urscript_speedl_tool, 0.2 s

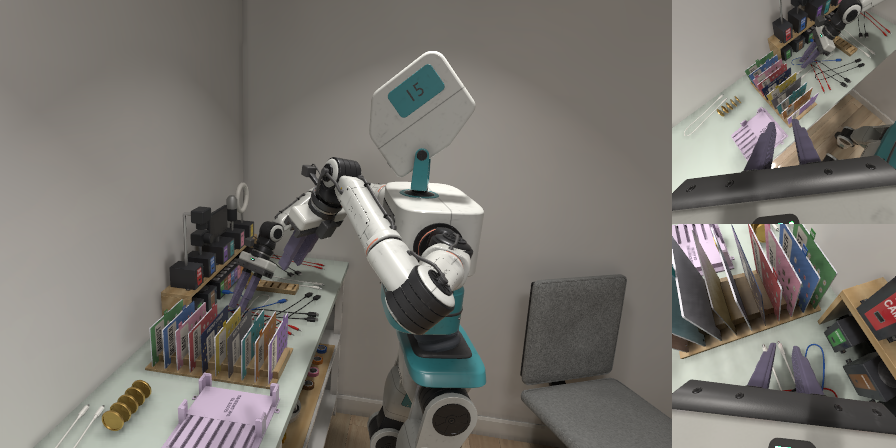R -275 690 1337, -35 83 -43, -77 0 63, 30. L -80 388 983, -39 85 36, 68 0 73, 30. Base. Camera 767, 2 29 96, 100 -5 0

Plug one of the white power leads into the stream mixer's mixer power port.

speedl(in_tool([-0.029, -0.003, 0.132, 0.21, 0.07, -0.29]), a=5) # right
rq_move(195) # right
speedl(in_tool([0.000, 0.000, 0.000, 0.00, 0.00, 0.00]), a=5) # left
rq_move(195) # left
set_base([0.000, 0.000, 0.00])
